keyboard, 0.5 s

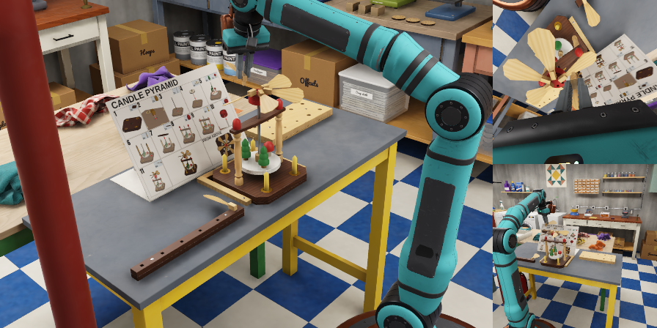R -24 547 1485, -10 97 20, -93 -3 -36, 12. Base. Camera 904, -1 48 88, 100 3 0

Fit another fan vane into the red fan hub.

> d28 f12 w63 e4 j1 x12
